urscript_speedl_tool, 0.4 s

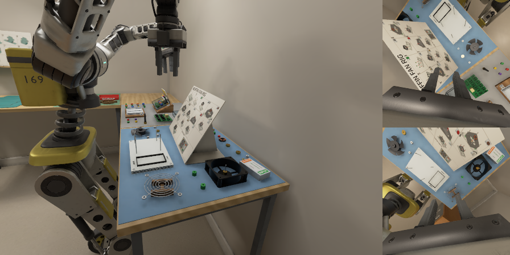R -76 36 591, 0 100 0, 97 0 -24, 44. L -119 48 955, 10 96 -27, -80 24 55, 33. Base. Camera 399, 2 36 93, 100 -5 0

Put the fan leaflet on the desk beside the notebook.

speedl(in_tool([-0.002, 0.001, -0.001, 0.00, 0.01, 2.03]), a=5) # right
rq_move(153) # right
speedl(in_tool([-0.072, 0.070, 0.082, 0.22, 0.23, -0.66]), a=5) # left
rq_move(178) # left
set_base([0.000, 0.000, 0.000])
